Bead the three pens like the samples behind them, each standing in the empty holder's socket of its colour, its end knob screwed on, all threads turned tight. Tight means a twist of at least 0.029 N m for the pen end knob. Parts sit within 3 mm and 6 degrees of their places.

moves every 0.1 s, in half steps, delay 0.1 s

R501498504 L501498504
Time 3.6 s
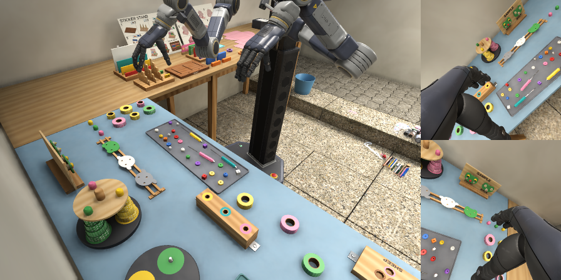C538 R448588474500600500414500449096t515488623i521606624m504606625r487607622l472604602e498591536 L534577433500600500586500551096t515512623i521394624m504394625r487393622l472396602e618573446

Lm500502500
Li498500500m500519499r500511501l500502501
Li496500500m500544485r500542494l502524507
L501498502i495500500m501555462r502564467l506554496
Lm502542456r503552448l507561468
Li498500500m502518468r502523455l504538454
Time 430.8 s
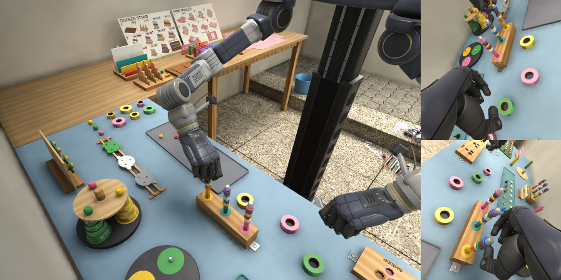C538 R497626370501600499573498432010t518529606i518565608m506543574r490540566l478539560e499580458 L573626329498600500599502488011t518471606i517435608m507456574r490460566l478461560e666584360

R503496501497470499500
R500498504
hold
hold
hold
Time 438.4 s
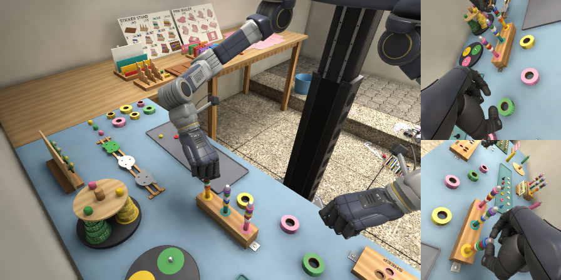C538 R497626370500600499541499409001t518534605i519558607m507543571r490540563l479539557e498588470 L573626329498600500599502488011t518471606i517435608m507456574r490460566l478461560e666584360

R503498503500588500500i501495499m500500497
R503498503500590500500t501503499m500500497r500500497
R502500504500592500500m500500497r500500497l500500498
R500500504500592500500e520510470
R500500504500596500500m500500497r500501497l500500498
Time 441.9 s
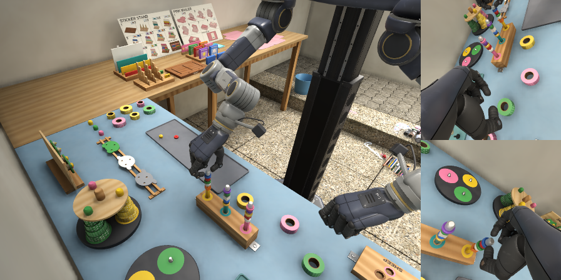C538 R497626371498600499428498431010t518529606i518564608m506544574r490540565l478539558e504594468 L573626329497600500599503488011t518471606i517435608m507456574r490460566l478461560e666584360

R498498501499406498500l501500501
R498498501497410499500
R498498501499412498500
R497496499500412500500
R499496498500412500500
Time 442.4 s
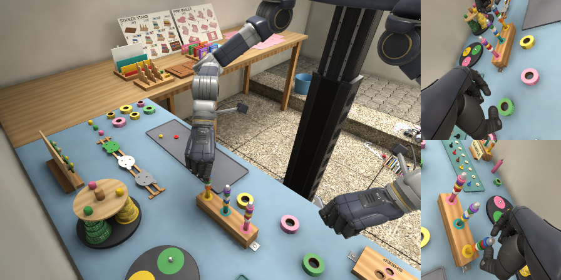C538 R497626371500600498508498400010t518529606i518564608m507544574r490540566l479539560e497589472 L573626329498600500599502488011t518471606i517435608m507456574r490460566l478461560e666584360

R502498499499412498500
R503498501499412498500
R503498501498414501500
R504498500498438501500
R503498503500472500500
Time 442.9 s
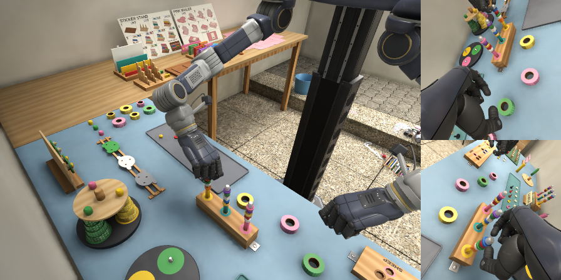C538 R497626370502600499577498437010t518529606i518564608m507544574r490540566l479539560e500578455 L573626328498600500599502488011t518471606i517435608m507456574r490460566l478461560e666584360

R500498504500494500500
hold
hold
hold
R502500504t500505501i501495500
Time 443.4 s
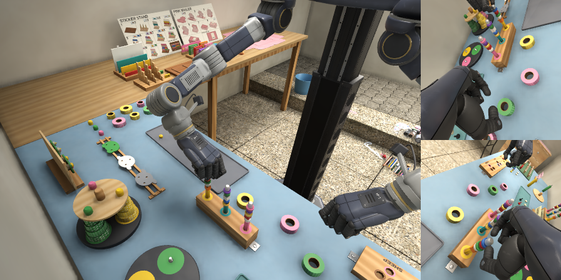C538 R497626370502600499581497442010t518529606i518564608m507544574r490540566l479539560e500577454 L573626329498600500599502488011t518471606i517435608m507456574r490460566l478461560e667584360

hold
Rt500504500i501495500
Rt500502500i500495500
Rt500499499i500499499
R502498504500506500500i500498498m500500499r500500499l500500499
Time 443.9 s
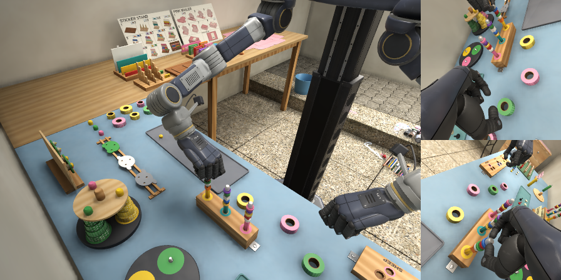C538 R498626370502600499581498442003t517533607i518558608m507544574r490540566l479539560e500577454 L573626329498600500599503488011t518471606i517435608m507456574r490460566l478461560e667584360

R500500504500538500500t501503497i501496497m500500497r500500497l500500497e486522543
R498500505498570501500l501500497
R499498507498586501500t501504498m500500497r500500497
R500498506500590500500t500503499i500496499m500500497r500500497l501501497e504546561
R502498504499590498500t500503499m500500497e515546541
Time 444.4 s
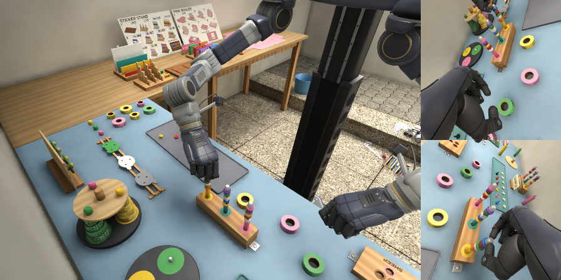C538 R497626370500600498532498405002t518534605i519557607m507544570r490540562l479539556e498588471 L573626329498600500599502488011t518471606i517435608m507456574r490460566l478461560e666584360

R501498502499590498500m500500497r500500497
R502498504500590500500m500500497r500500497l500500498
R500498504500590500500
R500500504500594500500m500500497r500501497l500500498
R502500504500596500500t500504498i501495498m500500497l500501498
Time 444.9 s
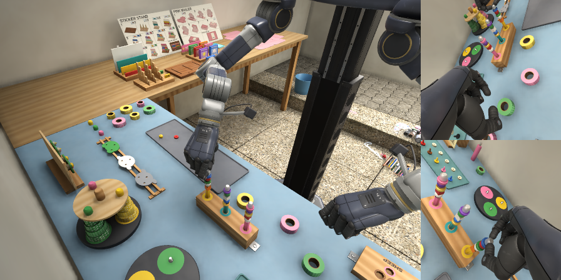C538 R497626371499600498448498415001t518534606i518557608m507544566r490540558l479540553e503596471 L573626329498600500599502488011t518471606i517435608m507456574r490460566l478461560e666584360

R502498504501598502500e529494434
R502500504503598501500
R502500504502598499500m500501499r499501499l500501499
R502500506502598499500
R502500506503598501500e547460411
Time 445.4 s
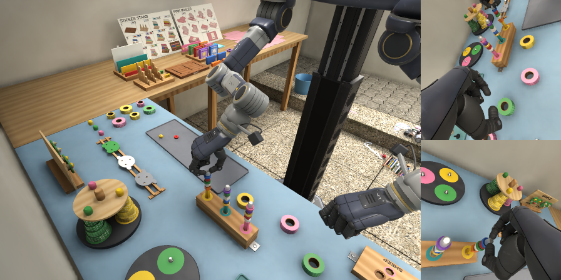C538 R497626371498600499400498491002t517534606i519557608m507545563r490542556l478541551e513592451 L573626328498600500599502488011t518471606i517435608m507456574r490460566l478461560e666584360

R504500505503598501500
R506498504502578499500
R506498504502538499500
R502498506500510500500
hold
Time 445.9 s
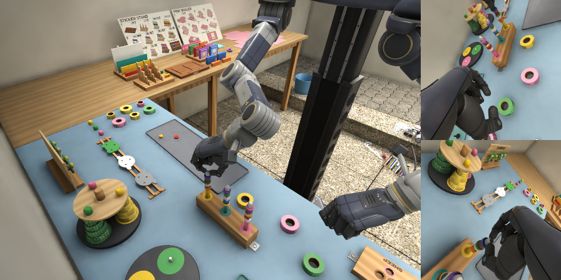C538 R498626371497600501410497544002t517534606i519557608m507545563r490542556l478542551e522584437 L573626328498600500599503488011t518471606i517435608m507456574r490460566l478461560e666584360

hold
hold
hold
R500500500
hold
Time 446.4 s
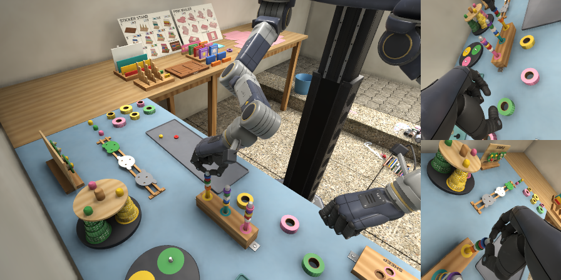C538 R498626371497600501410497544002t517534606i519557608m507545563r490542556l478542551e522584437 L573626328498600500599503488011t518471606i517435608m507456574r490460566l478461560e666584360

R499498503
hold
hold
Rt501503499r500501500
Rt500501499i500498499
Rt500499500i500501500r500499500
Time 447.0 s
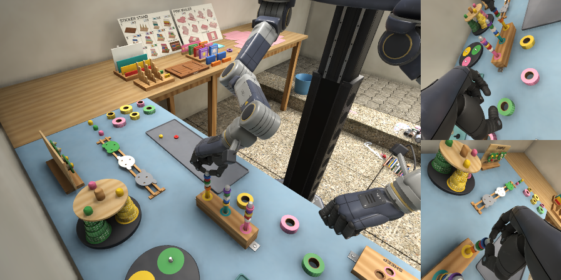C538 R498626371498600501410497544002t518534606i518557608m507545563r490542556l478542551e522584437 L573626328498600500599503488011t518471606i517435608m507456574r490460566l478461560e666584360

Rt500498500i500502500r500499500
Rt500496501i500503500
Rt500495500i500504500
Ri499505500m500499505r500499502l500500503
Rt500499500m500498507r500499506l500499503
